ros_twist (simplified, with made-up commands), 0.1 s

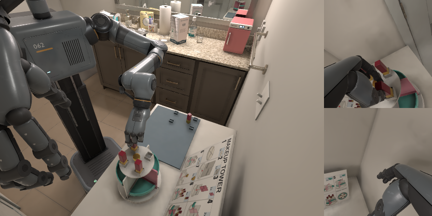R 702 -169 578, -3 23 -97, 86 -49 -14, 96, tips 17 -13 122, 29 106 123, 6 107 125, -18 107 121. L 566 32 243, 1 -4 -100, -58 81 -4, 5, tips 16 -32 123, 25 -62 125, 6 -45 64, -13 -42 57. Camera 910 -172 769, -52 52 -68, 69 72 3

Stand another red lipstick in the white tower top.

right_twist: {linear: {x: 0.000, y: 0.000, z: 0.000}, angular: {x: 0.00, y: 0.00, z: 0.00}}
right_gripper: {position: 0.096}
right_thumb: {thumb_x: 0.000, thumb_y: 0.000, thumb_z: 0.000}
right_index: {index_x: 0.000, index_y: 0.000, index_z: 0.000}
right_middle: {middle_x: 0.000, middle_y: 0.000, middle_z: 0.000}
right_ring: {ring_x: 0.000, ring_y: 0.000, ring_z: 0.000}
left_twist: {linear: {x: 0.000, y: -0.001, z: 0.004}, angular: {x: 0.00, y: 0.00, z: 0.00}}
left_gripper: {position: 0.005}
left_thumb: {thumb_x: -0.010, thumb_y: 0.030, thumb_z: 0.005}
left_index: {index_x: 0.000, index_y: -0.037, index_z: 0.006}
left_middle: {middle_x: 0.000, middle_y: 0.000, middle_z: 0.000}
left_ring: {ring_x: 0.000, ring_y: 0.000, ring_z: 0.000}
